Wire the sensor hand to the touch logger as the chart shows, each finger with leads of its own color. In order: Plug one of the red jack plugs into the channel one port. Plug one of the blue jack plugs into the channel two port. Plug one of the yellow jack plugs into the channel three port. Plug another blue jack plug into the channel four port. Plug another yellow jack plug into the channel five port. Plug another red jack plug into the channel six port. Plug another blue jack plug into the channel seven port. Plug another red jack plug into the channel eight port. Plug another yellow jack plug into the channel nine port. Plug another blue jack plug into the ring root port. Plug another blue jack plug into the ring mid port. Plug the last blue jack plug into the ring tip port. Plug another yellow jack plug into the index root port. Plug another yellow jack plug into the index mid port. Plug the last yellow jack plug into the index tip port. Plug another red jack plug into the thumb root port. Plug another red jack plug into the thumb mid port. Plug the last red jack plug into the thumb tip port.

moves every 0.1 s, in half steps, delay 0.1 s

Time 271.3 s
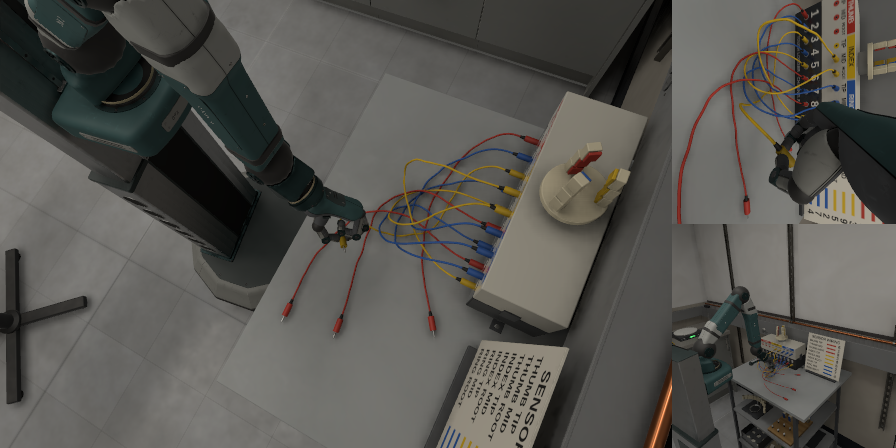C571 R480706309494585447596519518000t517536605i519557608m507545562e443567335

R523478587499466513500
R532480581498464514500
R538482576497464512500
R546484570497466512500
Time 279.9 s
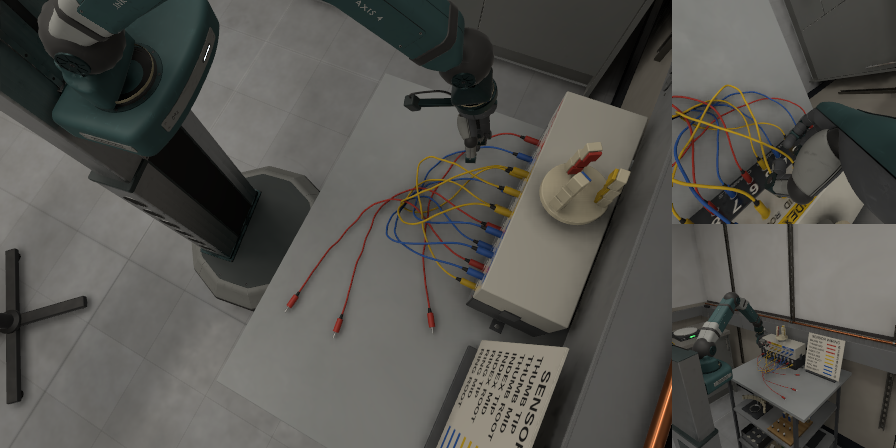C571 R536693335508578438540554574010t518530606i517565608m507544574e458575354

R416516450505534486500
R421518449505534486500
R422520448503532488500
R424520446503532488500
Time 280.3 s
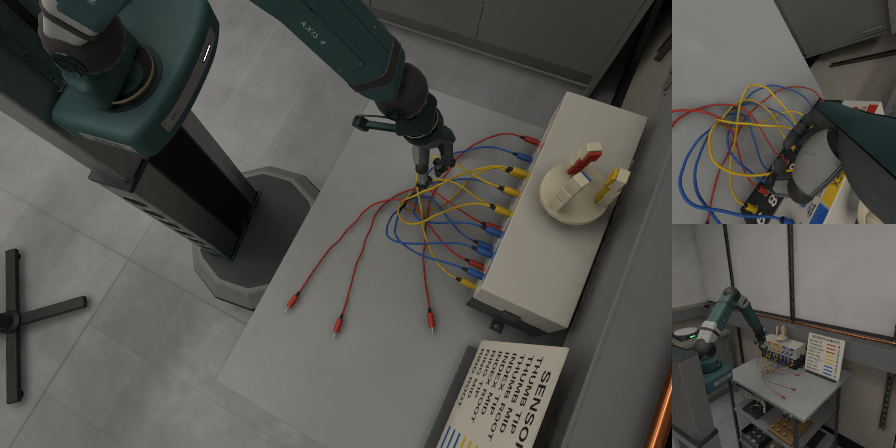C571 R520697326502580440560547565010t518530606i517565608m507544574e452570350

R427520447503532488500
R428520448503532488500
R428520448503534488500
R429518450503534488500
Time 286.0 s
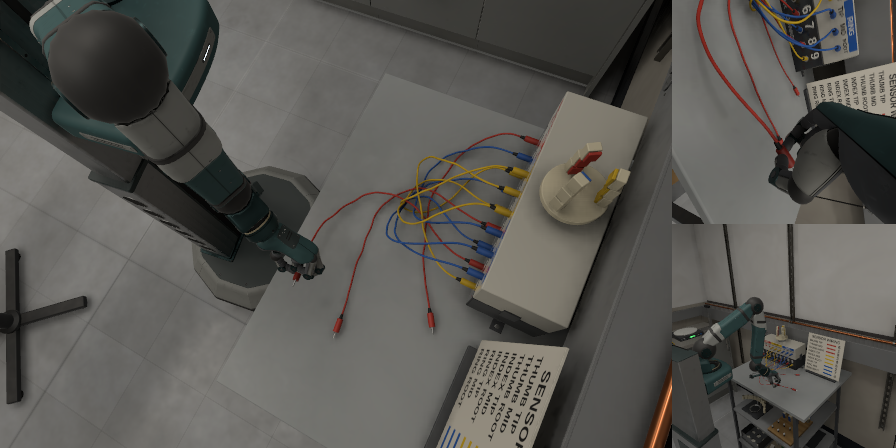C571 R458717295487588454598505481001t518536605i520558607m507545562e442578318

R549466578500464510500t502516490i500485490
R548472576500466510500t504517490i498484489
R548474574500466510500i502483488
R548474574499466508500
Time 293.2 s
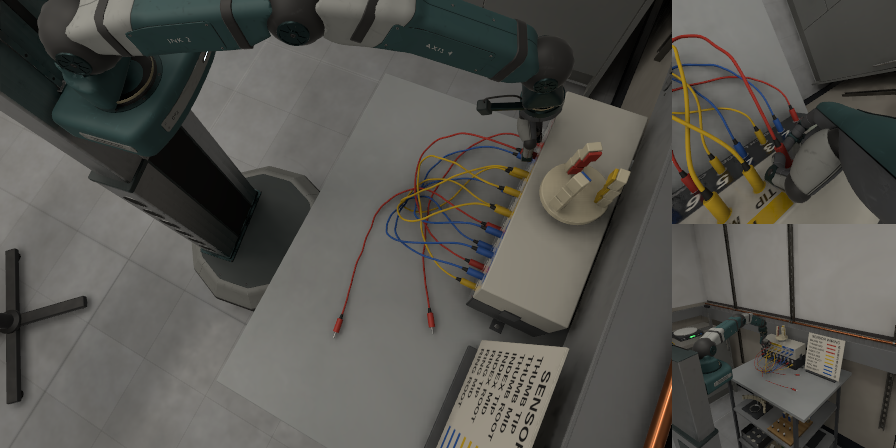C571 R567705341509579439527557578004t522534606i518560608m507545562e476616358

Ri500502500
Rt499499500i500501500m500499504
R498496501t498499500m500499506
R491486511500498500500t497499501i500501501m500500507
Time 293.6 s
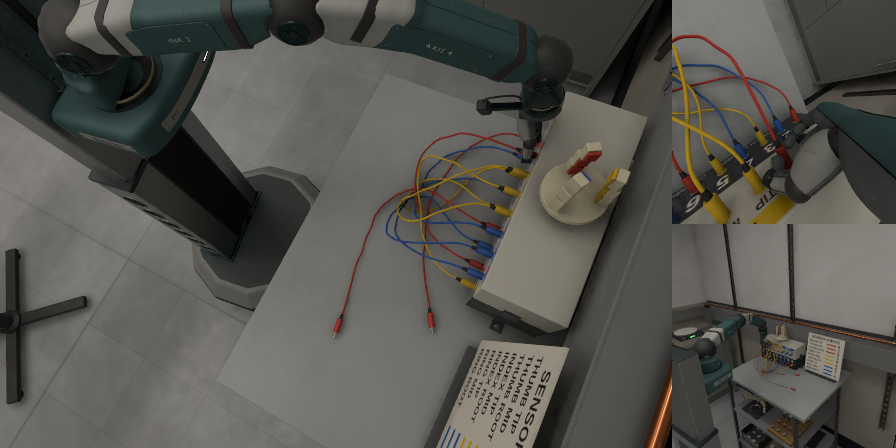C571 R567705341509579439527557578008t521531606i518563607m507544563e476616358

R480472524500496500500m500500506
R460456534t498499500m500500506
R440446533500500497500
R422456512503508493500
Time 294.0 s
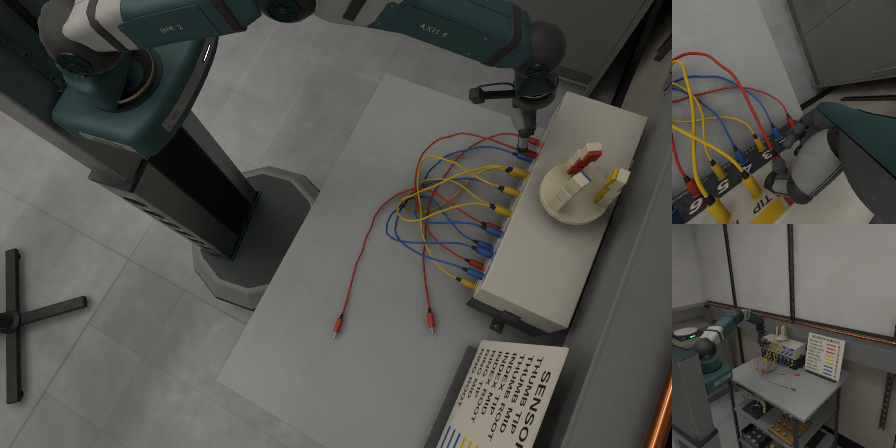C571 R561698347510579439526557578009t518530606i518564608m507544573e471597361

R412474487503518490500
R417494464505526489500
R426508450506530488500
R437518444505532486500
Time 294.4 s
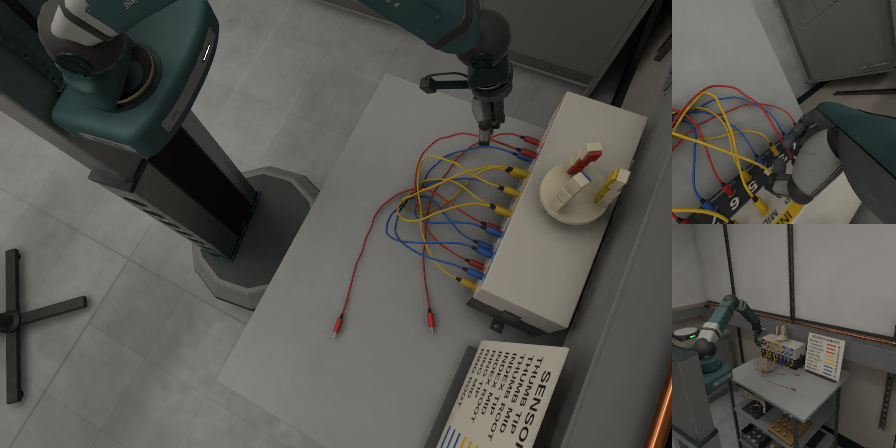C571 R543694342508579440541552575010t518529606i518564608m507544574e461579357

R444520440505532486500
R450522438505532486500
R454522437505532486500
R459522436505532486500
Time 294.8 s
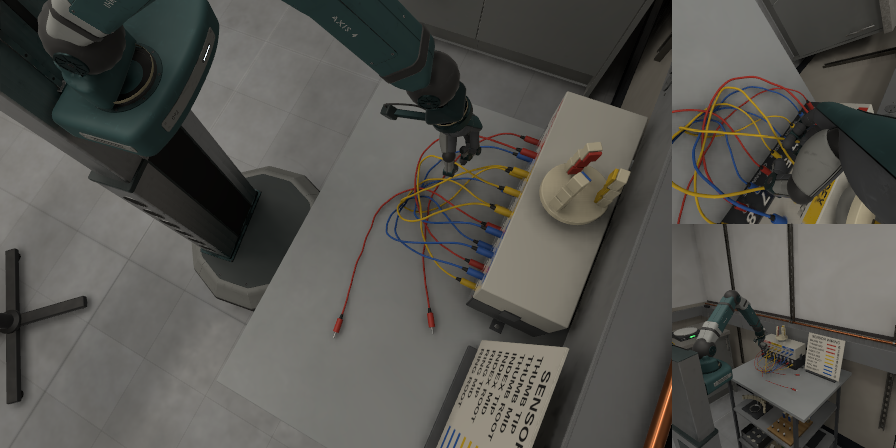C571 R533698331503581441561545565010t518529606i518564608m507544574e458576353

R462522434505532486500
R466522433505532486500
R469522431504532485500
R474522427504530485500
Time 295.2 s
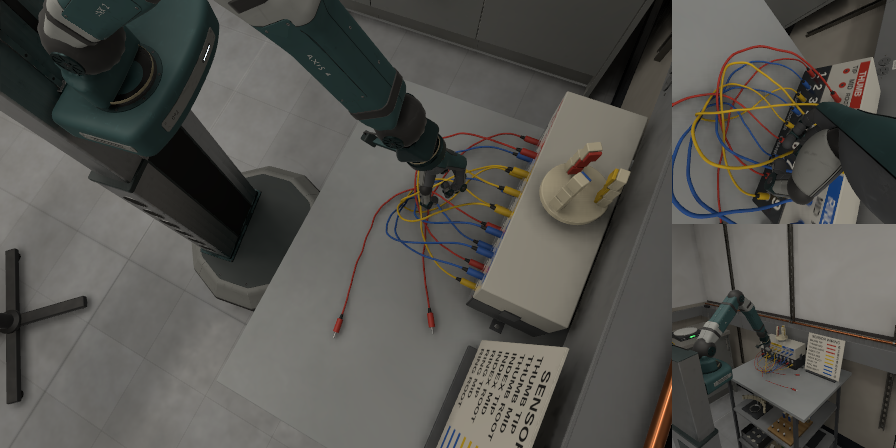C571 R524703316497584445581534547010t518529606i518564608m507544574e456576343

R479522424504530485500
R484522420503532483500
R487522418503532483500
R493522416503530483500
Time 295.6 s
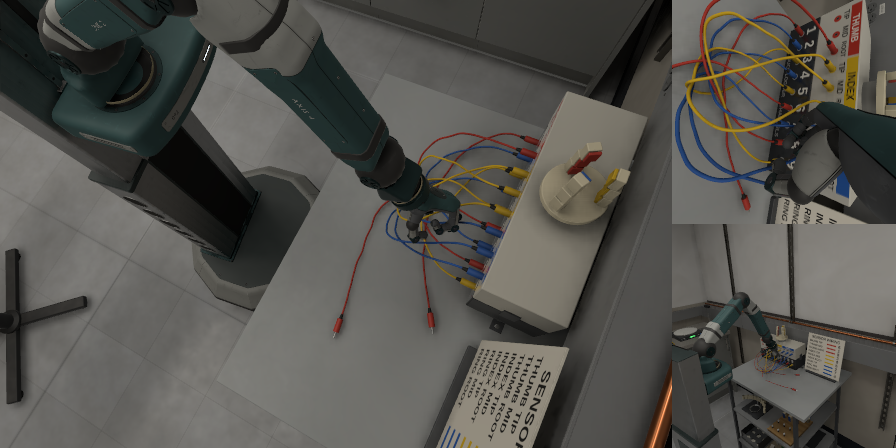C571 R520708300495586449594522527010t518529606i518564608m507544574e455580334

R495526415503530483500
R497532411504530482500m499500500
R500540408504530482500
R501556410503528483500i499500499
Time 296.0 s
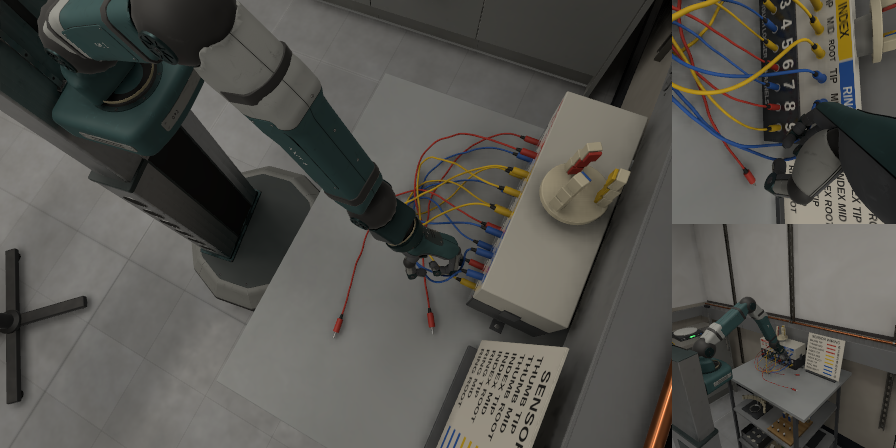C571 R520713285495588452599511509010t518529606i518565608m506544574e456586327

R503570416504524485500
R503568439503516490500
R499554468502508496500m501500501
R497528492
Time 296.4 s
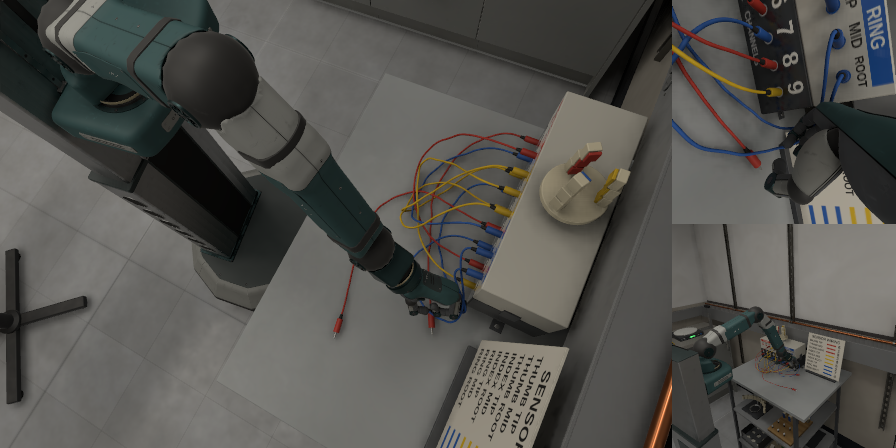C571 R521726270496589454600501493010t518529606i518565607m506544574e457601318

hold
hold
hold
R498506501506506498500
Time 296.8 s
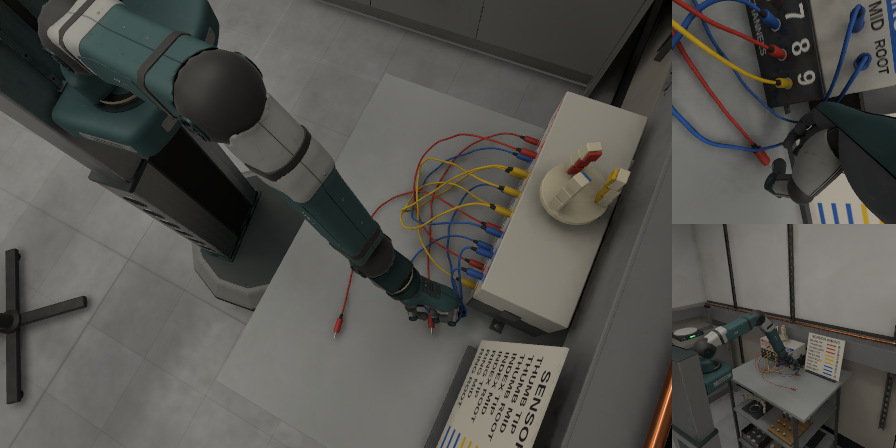C571 R520730269496589454600500492010t518529606i518565607m507544575e458605317

R497516502512510499500i500499501
R496524501510510500500
R496530501507506500500
R498530501m499500500
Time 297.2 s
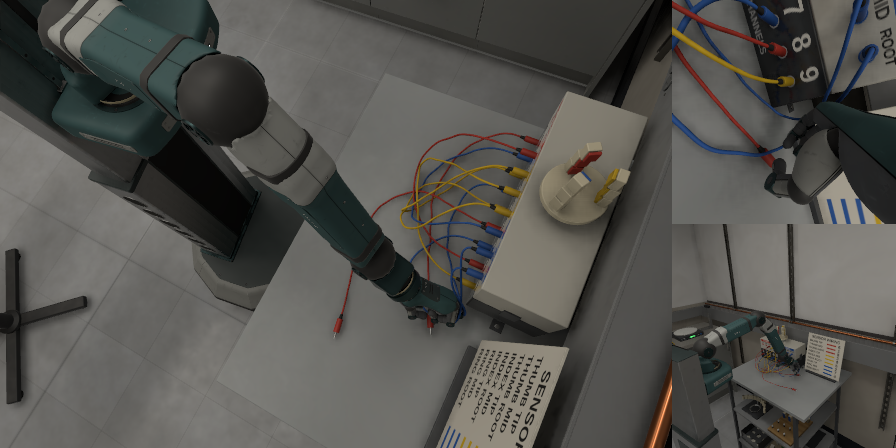C571 R520734269494592460599500486010t518529606i518564608m507544575e458608316

R500526500m499500499
R499522498
R498518497
R498512497i500499499
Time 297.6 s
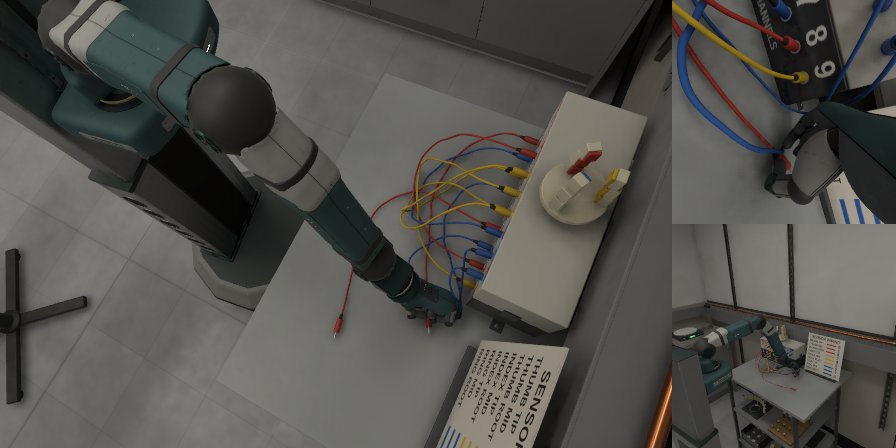C571 R520738270495592461599500486010t518529606i518565608m506544574e459611316

Ri501495500
hold
hold
Rt500503500i500498499
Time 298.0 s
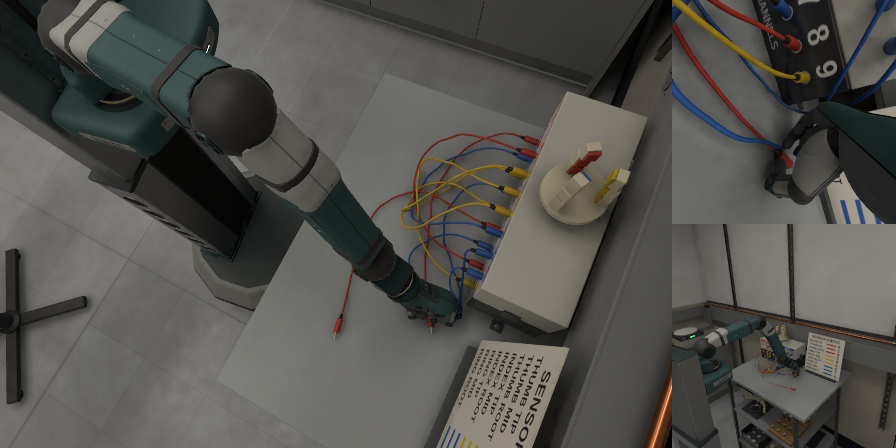C571 R520738270495592460599499486009t518529606i518563608m506543573e459611316

Rt501510497i501492496m501500498
Rt502517493i503485492m501500497
Rt502519490i504482489m500500497
Rt502516492i503483490m500500497
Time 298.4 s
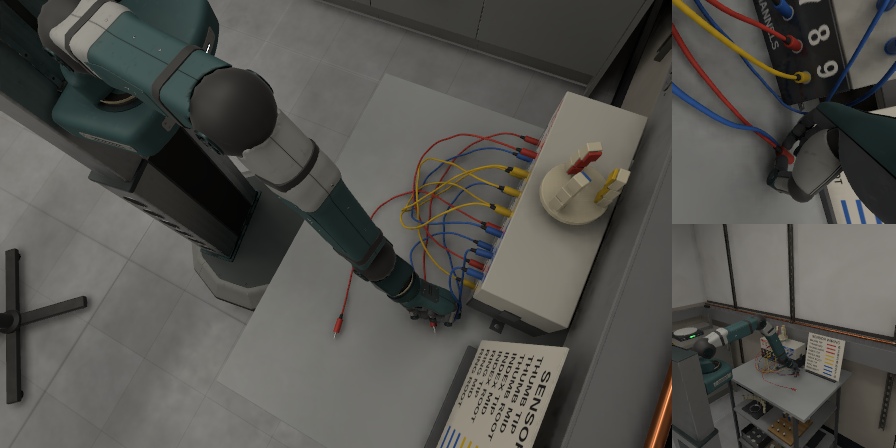C571 R520738270495592460599499486001t518535604i519560606m506543571e459612316

Rm500500497
Rt503517491i504482490m500500497
Rt503517489m500500497
Rt503518489i504481489m500500497
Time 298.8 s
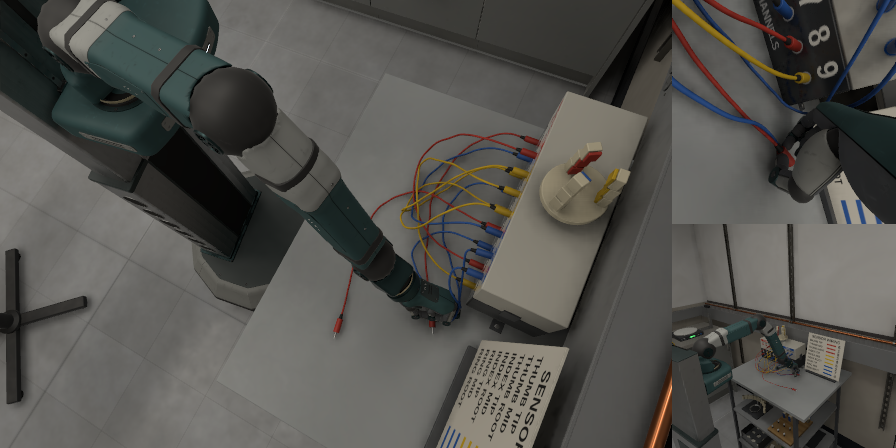C571 R520738270495592460599499486000t518536605i518560607m506543567e459611316

hold
R496506495m500501498
R495500496
R492490499
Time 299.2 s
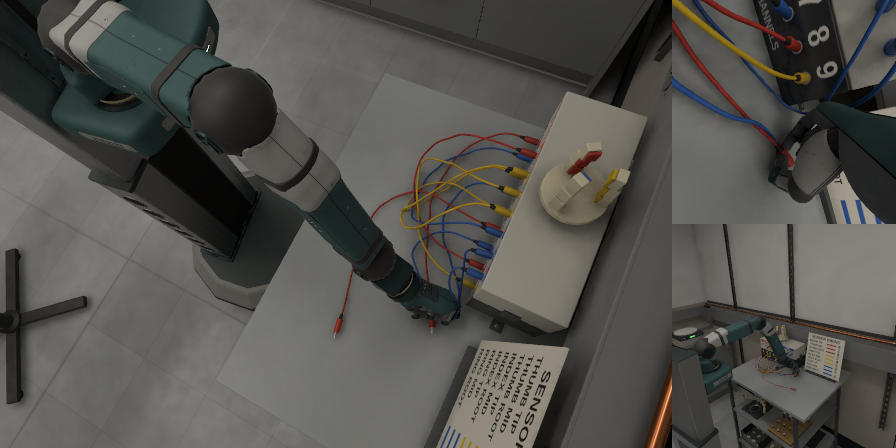C571 R520738270495592461599499486000t518536606i518560608m506544564e459611316

R485476503t502519488i504480487m500501498
R477466509
R472466516t501516490i503483490
R471470518t500512493i502487492m500501499
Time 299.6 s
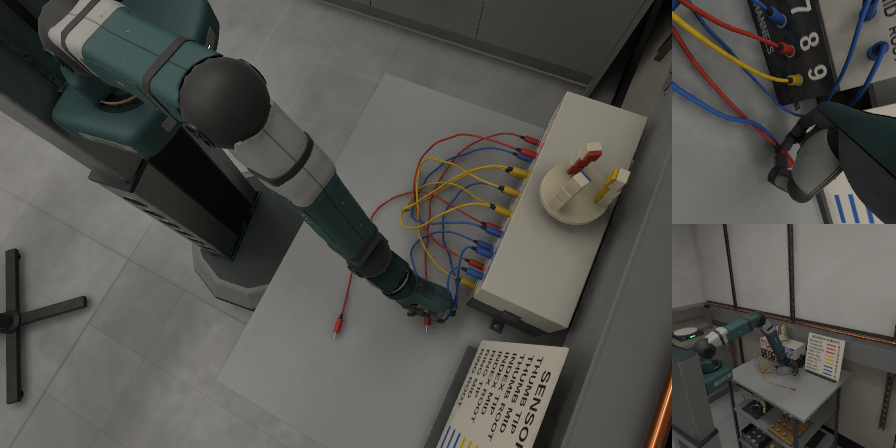C571 R516733272494592461599500485001t519536606i519559608m506545562e457603317

R470474520t500509495i501490494
R470478517500502500500
R477484512
R486490508m500499501
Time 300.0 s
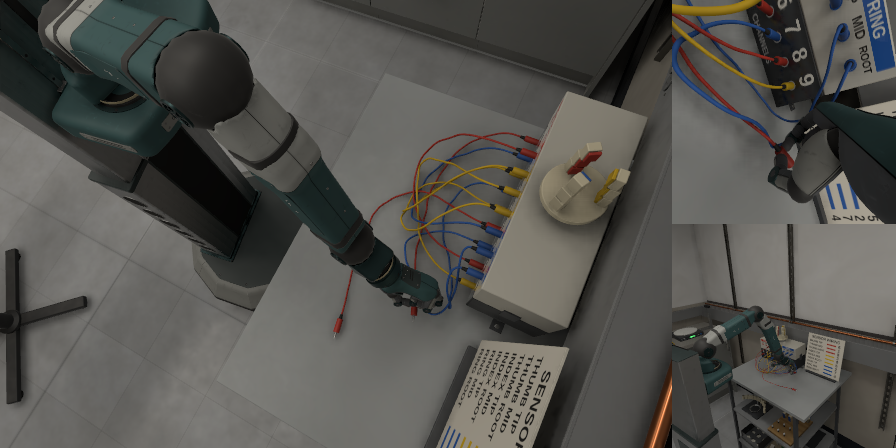C571 R510727276494592461599500485002t518536606i518559608m506546562e455596318

hold
hold
hold
R490500503
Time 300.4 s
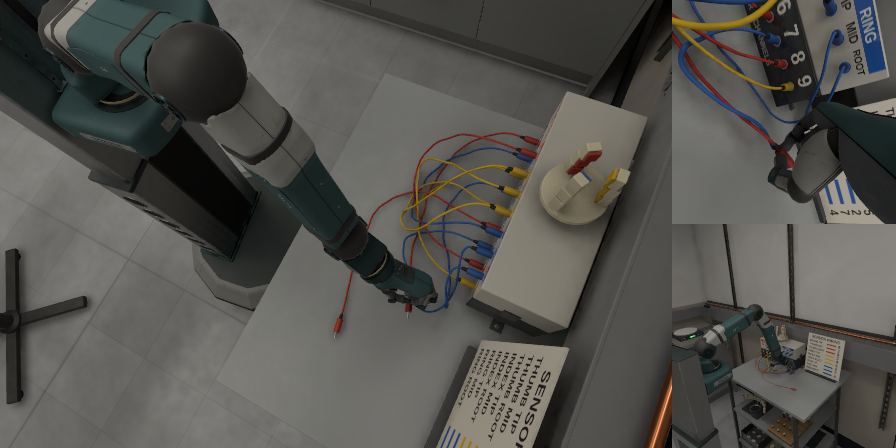C571 R509726277494592461599500485001t518536606i518559608m506545563e455596318

R476502505498500501500
R463506507496498501500
R451512508494498502500
R449520508494500502500
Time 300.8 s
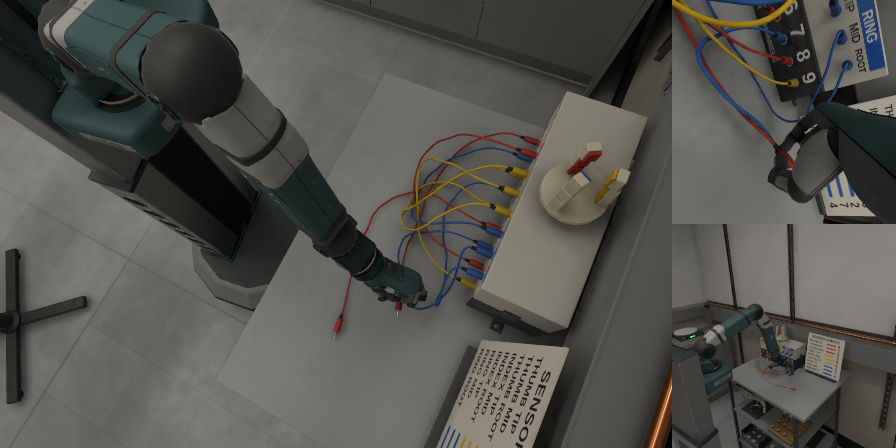C571 R503727278494591459599500485001t518536606i518559608m506545563e454595318

R451530508496500501500
R465536503496500501500
R477536499
R489528498
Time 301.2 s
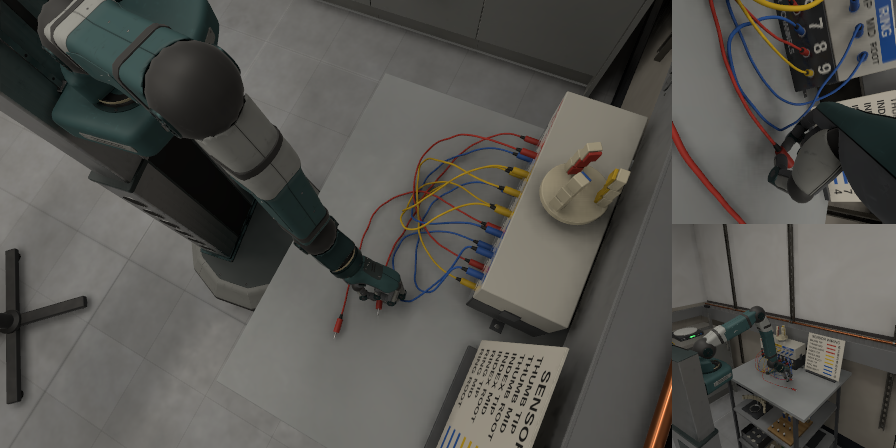C571 R494735279493589456599500486001t518536606i518559608m506545563e454600314

R494520499t500507496i501492496
Rt500502499i500497499
R500502500t500499500i500501500
Rt500497500i500503500
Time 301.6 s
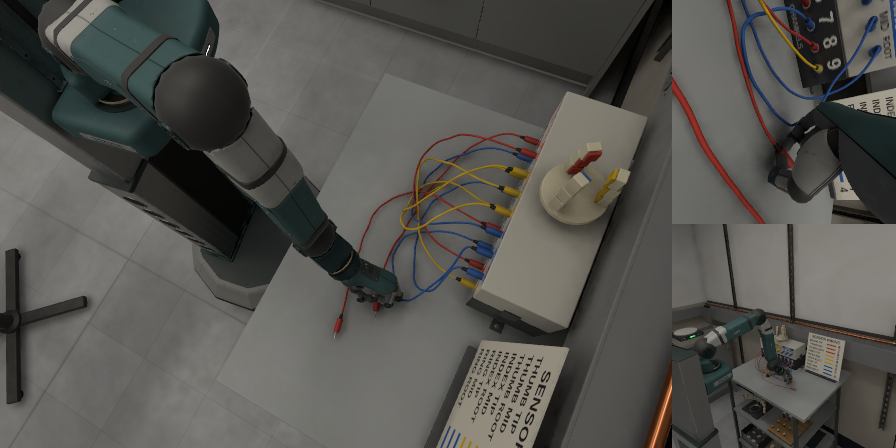C571 R493737279493589456599500485002t518535606i518559609m506545563e454602314

R500500500t500495500i499505499
hold
Ri500503500m500499505
Rm500498507
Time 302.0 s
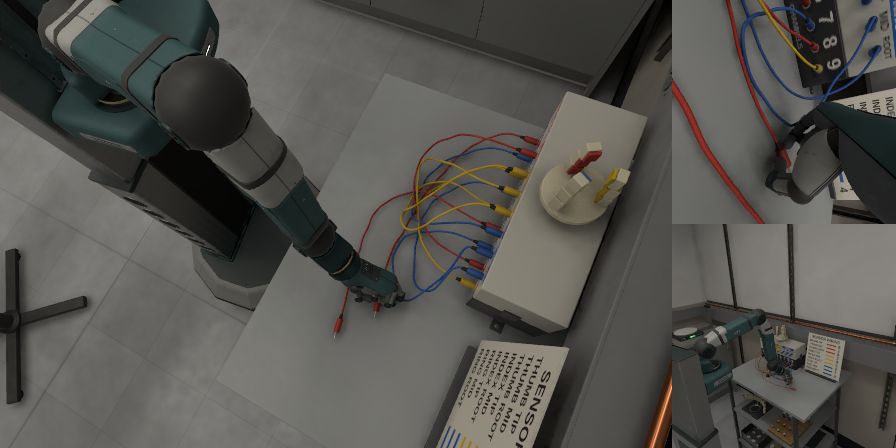C571 R493737279493589456599500485008t518531606i518564608m506544564e454602314

Rt499499500i500501500m500499508
Rm500500506
Rm500501504
Rm500500503
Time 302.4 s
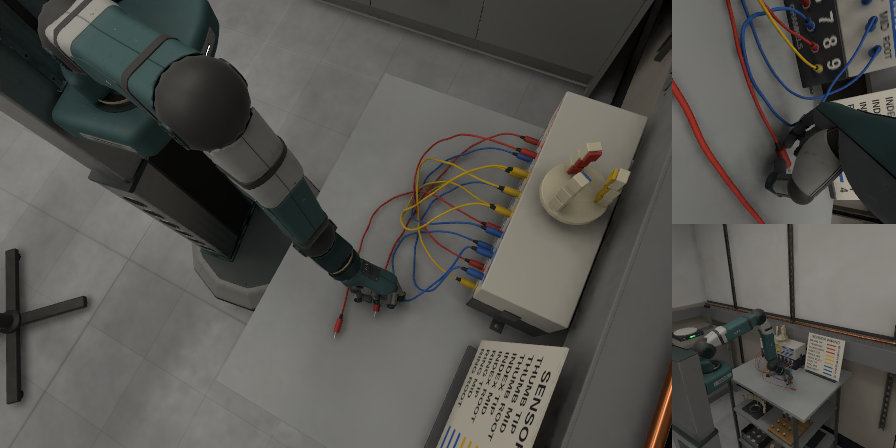C571 R493737279493589456599500485009t517530606i518565608m506543572e454602314

hold
Rm500500501
R500504497499500498500
R502508496
R502508496
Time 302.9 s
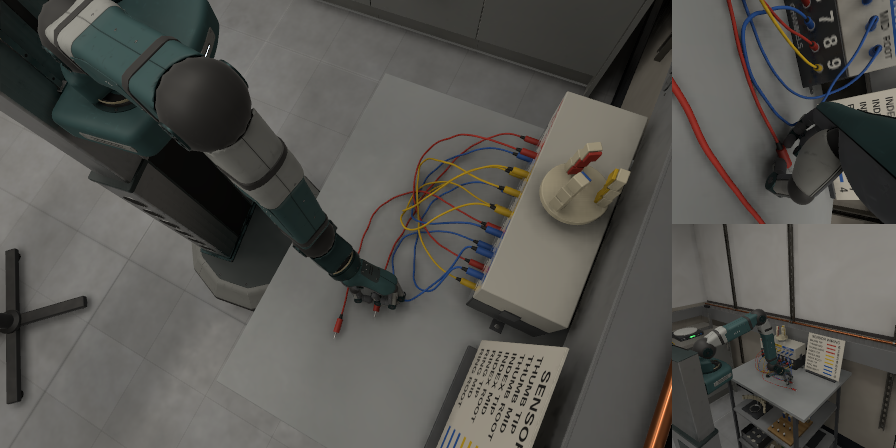C571 R493738278494589455599500485009t517530606i518565607m506543574e454603313

R502508499
hold
hold
Rt501504500i500496501
hold
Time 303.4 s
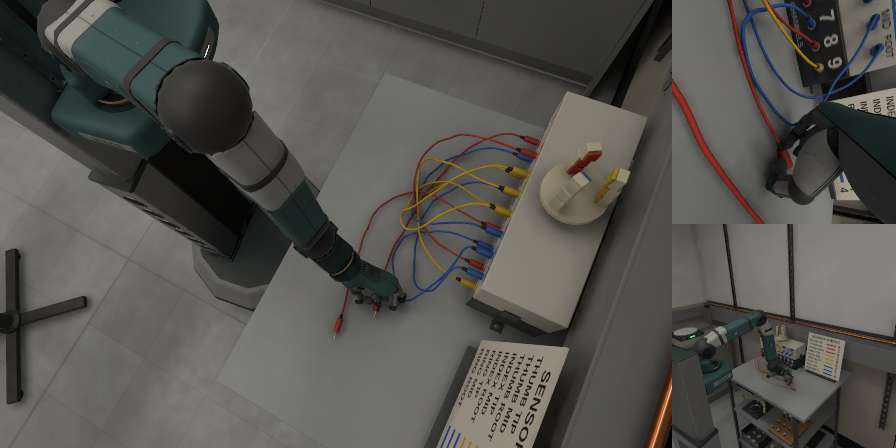C571 R494738278494589455599499485009t517530606i518564607m506543574e455603313

hold
Rt500503501i500496501
Ri500496501
Rt500498501i500501501
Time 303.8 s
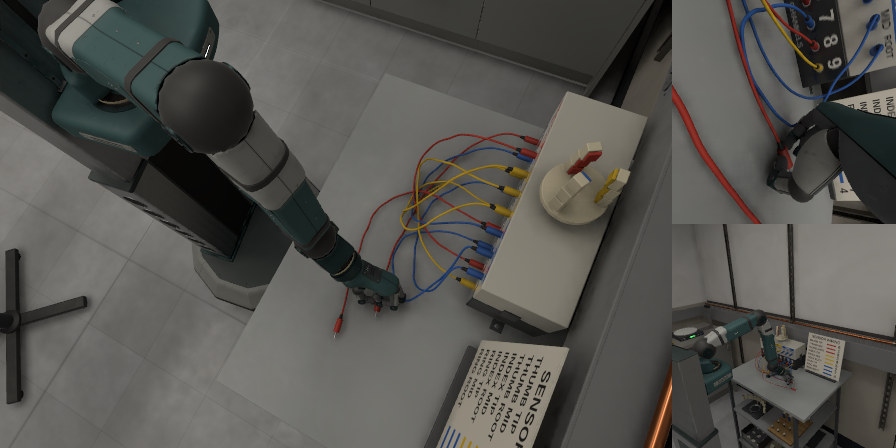C571 R494738278494589455599499485003t517534606i518560607m506543574e455603313

Rt501504497i501494497m500500499
Rt502512492i503487492m500500497
Rt503518489i504483489
Rt503518489i503482490m500500497
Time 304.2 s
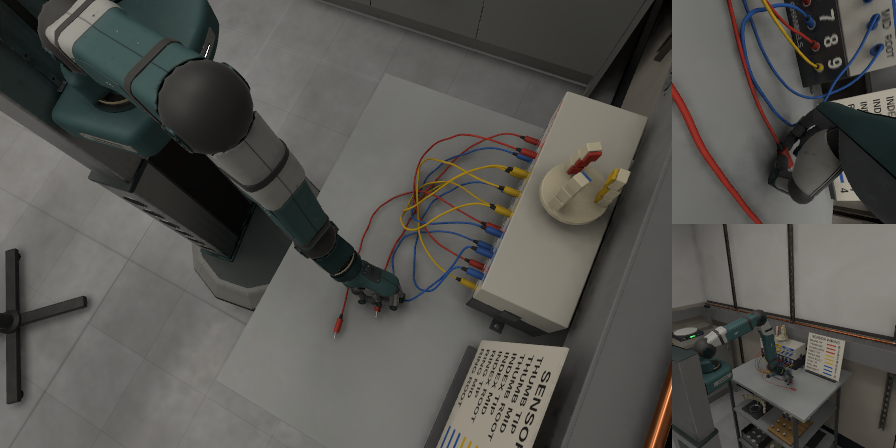C571 R494738278494589455599499485001t518535605i521558606m506543572e455603313

R496508501501500502500m500500497
Rt502518490m500500497
Rm500500497
Rm500500497
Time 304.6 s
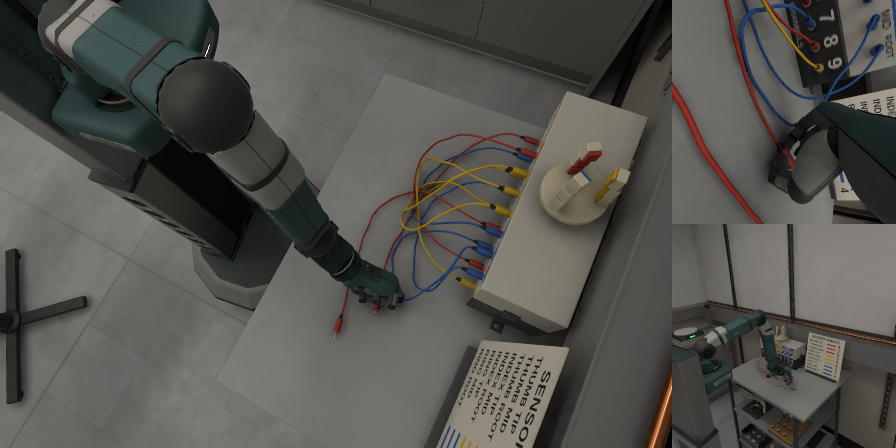C571 R494738278494589455599499485000t518536605i519558606m507543569e455603313

hold
R497498500m500500497
R497484500
R494458512500498500500t502516490i503484490m500501497
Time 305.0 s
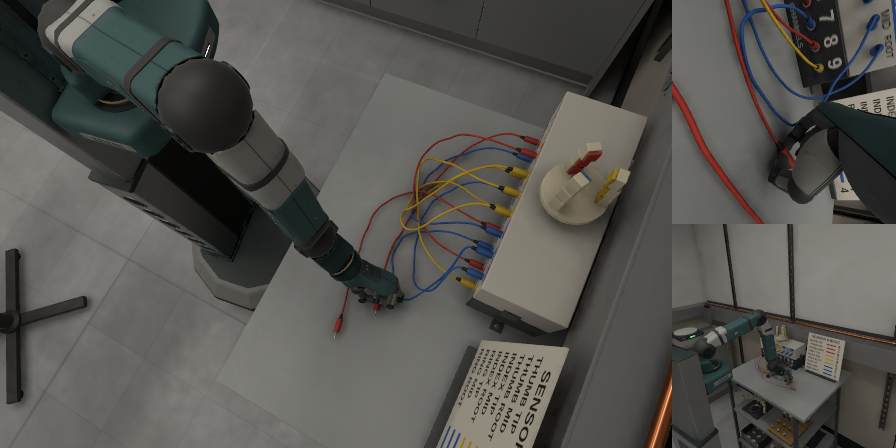C571 R493738278493589456599500485000t518536605i518557607m507544565e454602314

R487430534500494503500t502513493i503488493
R484422556499488506500t501508496i502491495m500501498
R482430575499484506500t501510495i502490494m500501499
R482444585499482506500t502512493i503488492
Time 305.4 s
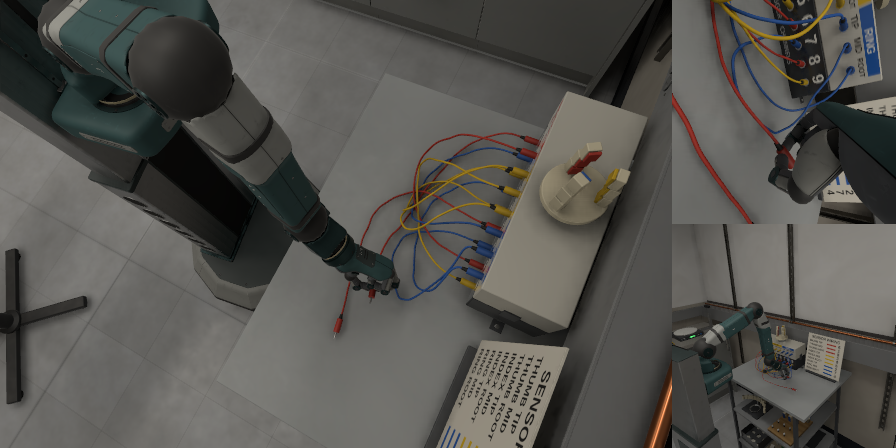C571 R491724287494589455600502491000t518536605i519557607m507545562e452586321

R483454592499478508500t502515491i503486491
R487460598500474510500t502516490i503484490
R492464602500472510500t502518489i504483488
R498468603498470511500
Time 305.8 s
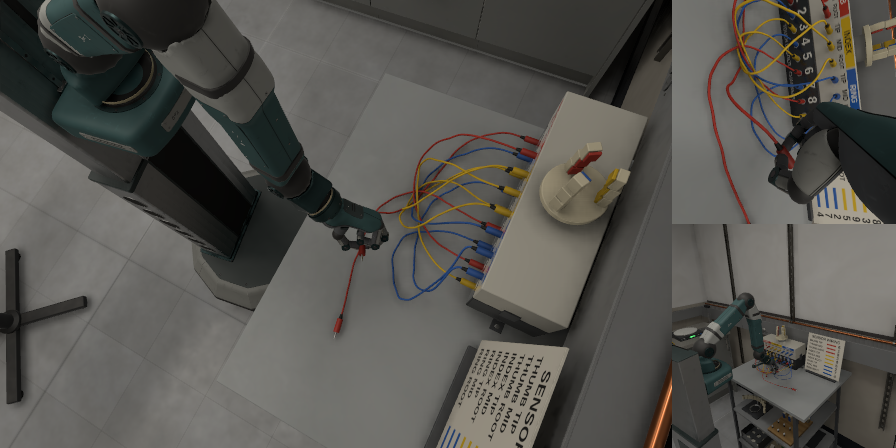C571 R487714307497588453599507508000t518536605i519557607m507545562e450575333

R504470601498466511500
R513470599497464510500
R518472596497464510500
R525476593497464512500
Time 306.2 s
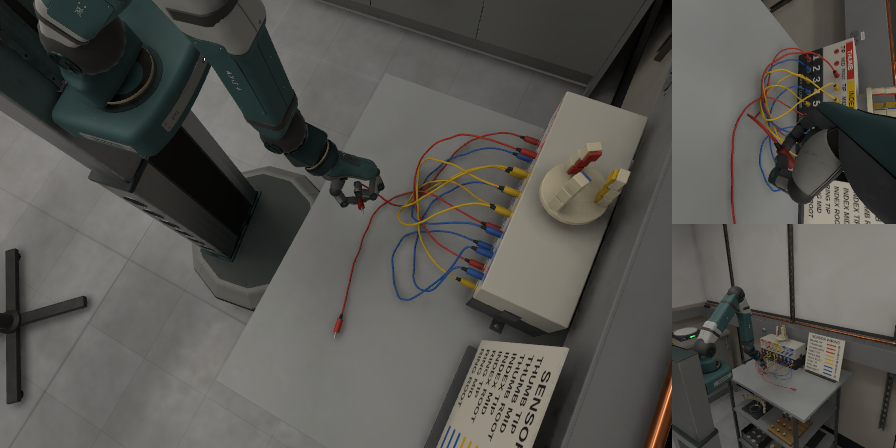C571 R489707328503587450593515532000t518536605i519557607m507545562e449567347

R533476587497464512500
R543478583495464511500
R548480579495466511500
R557482575494466512500
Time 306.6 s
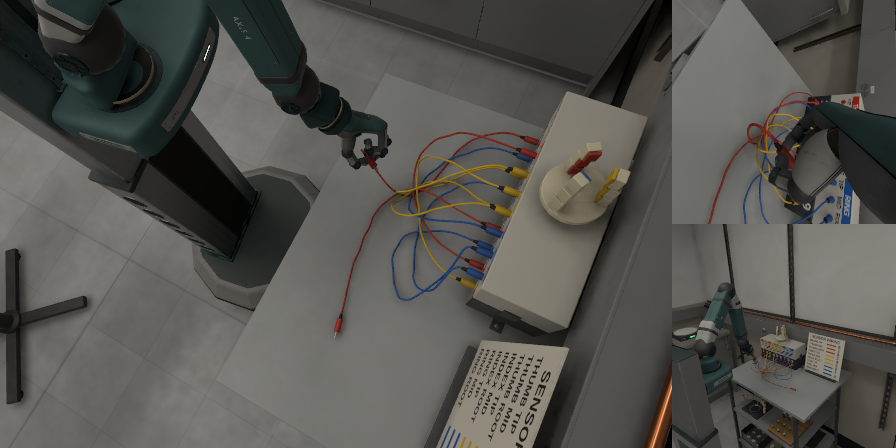C571 R496702345509585448580524555000t518536605i519557607m507545562e447563358

R566484571492466513500
R579486564493468515500
R589490554492470516500
R597496541491472514500
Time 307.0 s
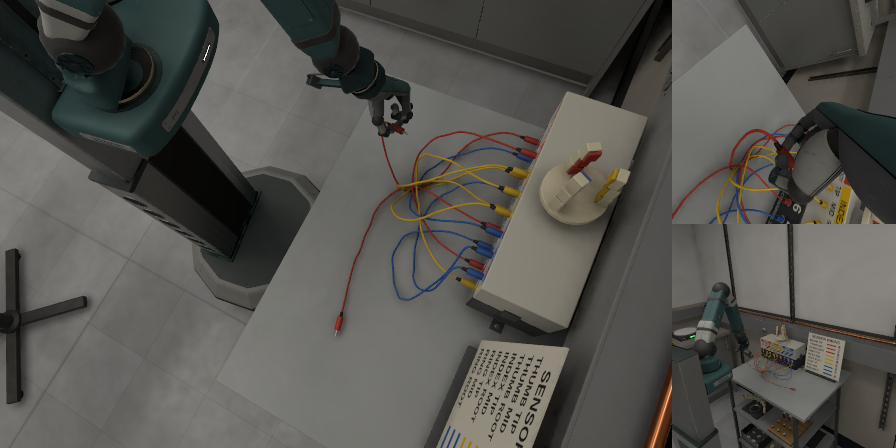C571 R511698358514583446561536570000t518536605i519557607m507545562e450565365

R600502526492476513500
R603508512494482512500
R603512499494486509500
R602514488495490506500
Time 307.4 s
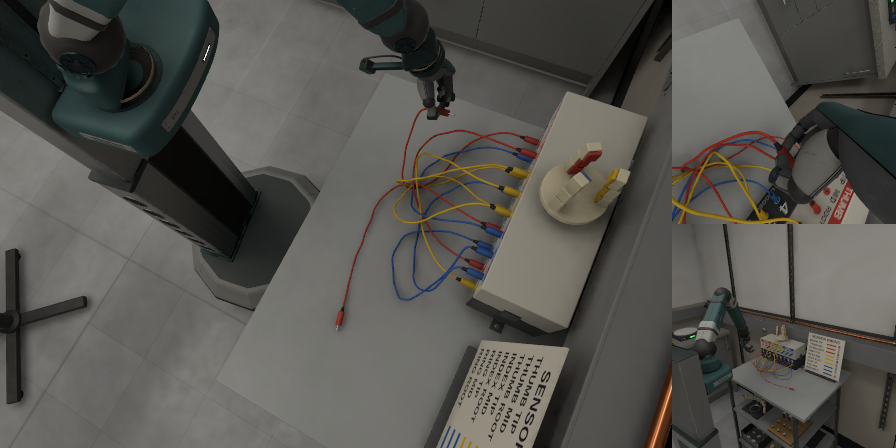C571 R533699362514581443545546577000t518536605i519557607m507545562e460577367

R602516478496494505500
R598518471498498504500
R590520467498502501500
R574518469500502500500
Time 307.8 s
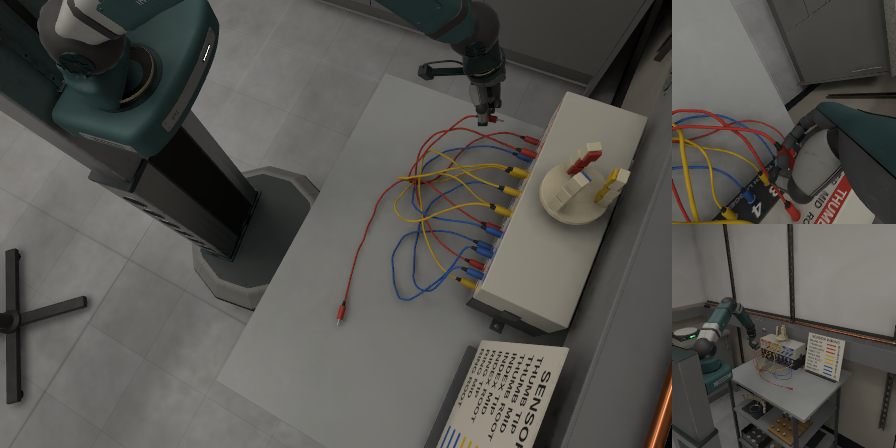C571 R552703358512580442540550577000t518536605i519557607m507545562e468590365

R554512473499502498500
R533506484
R513502493
R503500498t503516491i504484489
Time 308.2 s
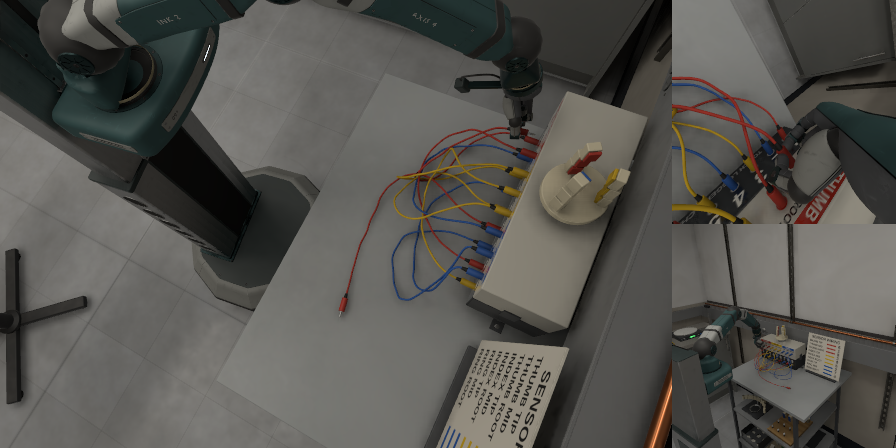C571 R565706353511580441541550576000t518536605i519557607m507545562e473604363

Rt502512494i503488492
Rt502508496i502491495m500500499
Rt501507497i501493496
Rm500500501
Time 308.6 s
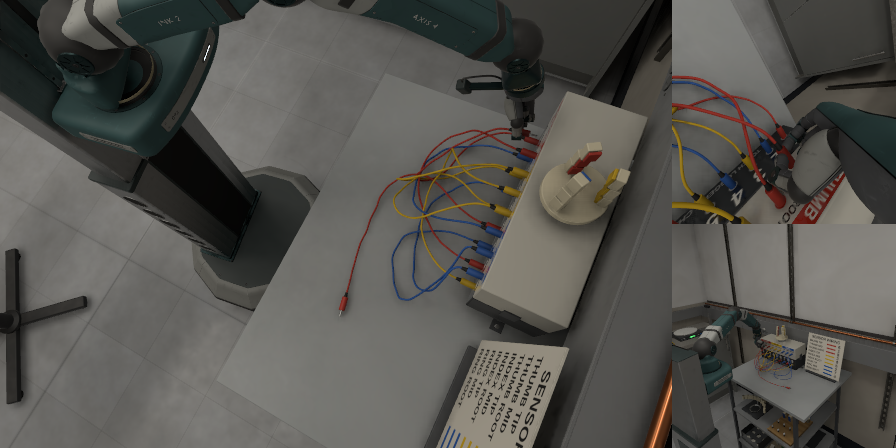C571 R565706353512580441541550576001t518536605i518557607m507545562e473604363

R503500500499496506500m500500501
R506500498497490510500
R508502497497488512500
R506502495497488512500
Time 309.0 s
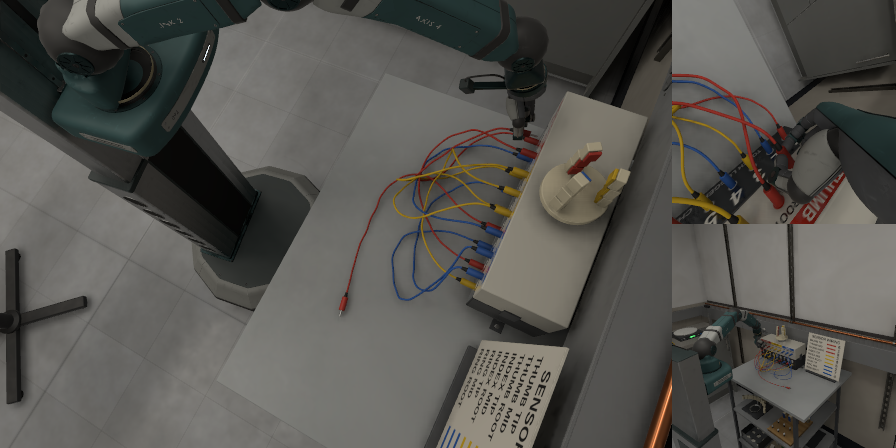C571 R565706353511580441536552577001t518535606i518557607m507545562e474607363

R505500496497492507500t501508496i502492495
R502500499500496503500t501509496i502491495
Rt501507496i502492495
hold
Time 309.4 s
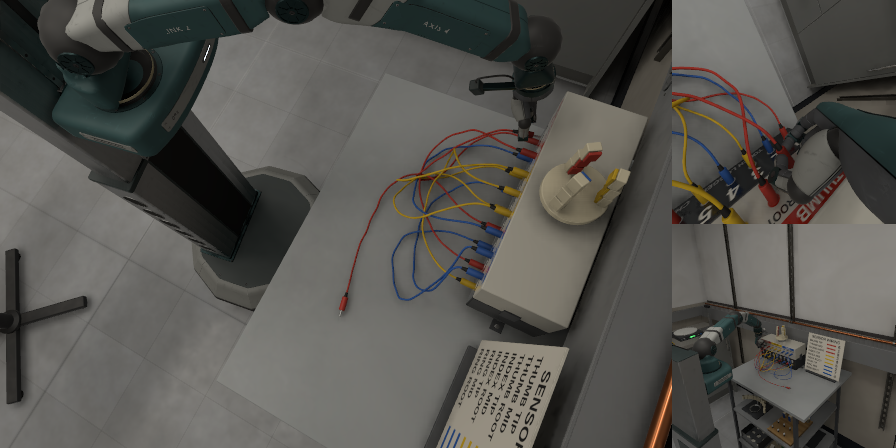C571 R566706352510579440528556578001t518535605i519557607m507545562e475612363

hold
R500496500500502497500
R500494500501504494500
R503496498
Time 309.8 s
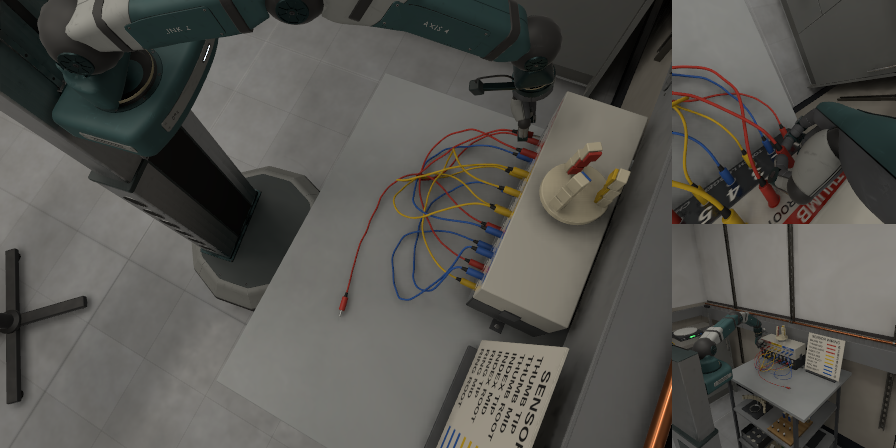C571 R566706352510579440530555578001t518535605i519557607m507545562e475610363

R506498495
R509500496
R511500495
R508498497
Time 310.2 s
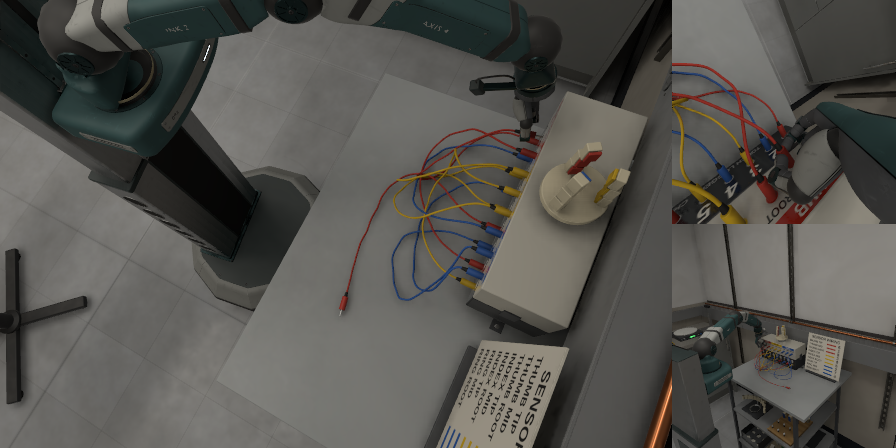C571 R568705352511579440531555578001t518535605i519557607m507545562e475612362

R506496501
R504496502t502509496
R504496502t501511495i501490494
Rt502513494i502488493
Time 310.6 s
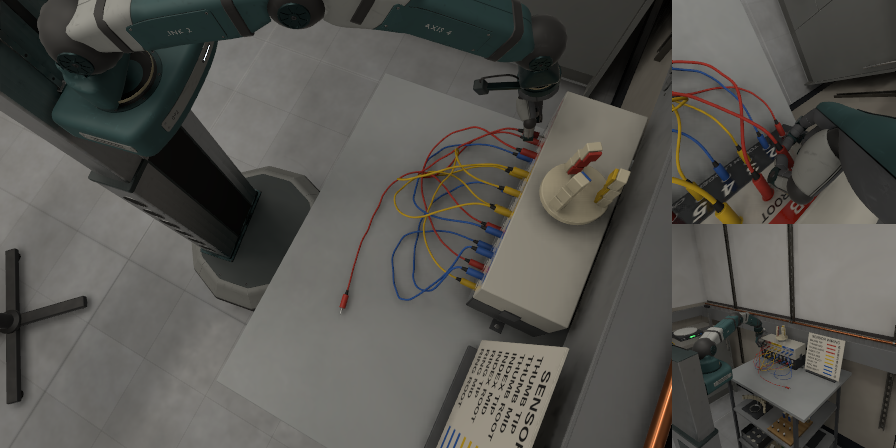C571 R569705352511579440531555578001t519535605i519557607m507545562e476614362

Rt502515492i503486491
Rt502517491i504484490
R502498499t502519489i504483488
R503498498
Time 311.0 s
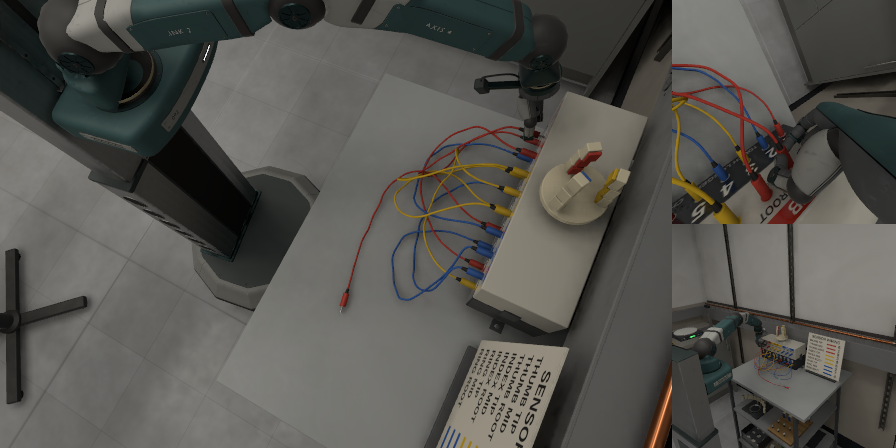C571 R569705352511579440531555578001t519535606i518558607m507545562e476614363

R506500495t502518489
R513500493
R516498491
R515498489500502500500
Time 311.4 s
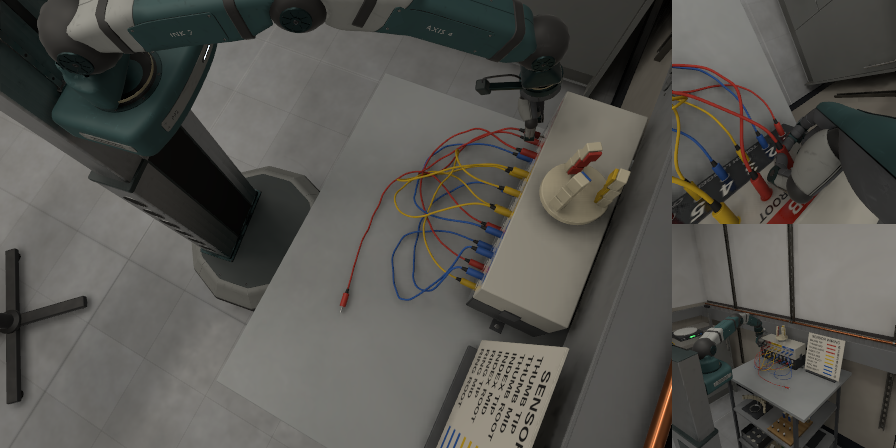C571 R570705351511579440531555578001t519536605i519558607m507545562e476617362

R513496488
R513496488
R513496491
R514496495
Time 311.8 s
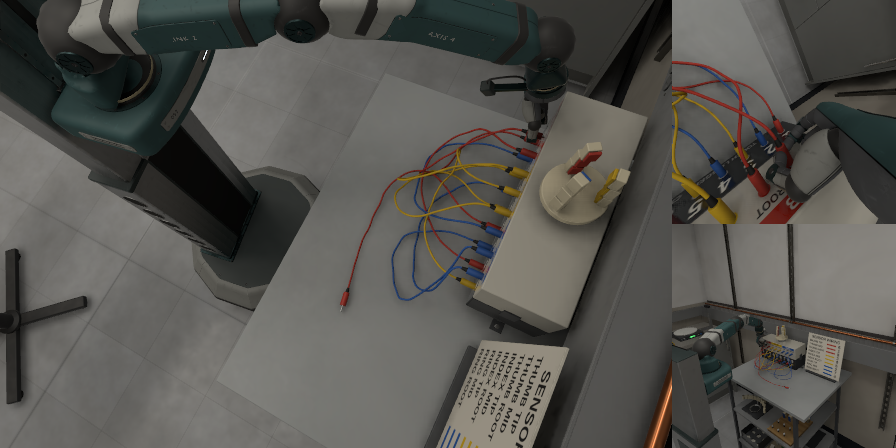C571 R571705351510579440530555578000t521537605i519558607m507545562e476621362

hold
hold
hold
hold
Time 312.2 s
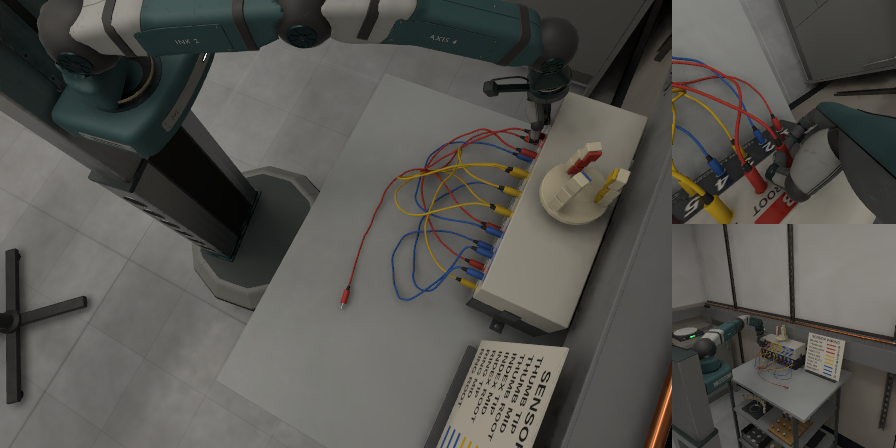C571 R572705350510579440531555578000t522537605i519558607m507545562e476623362

R503498498
R502498499
R498498501500500500500
R497498502t499513493i503486492
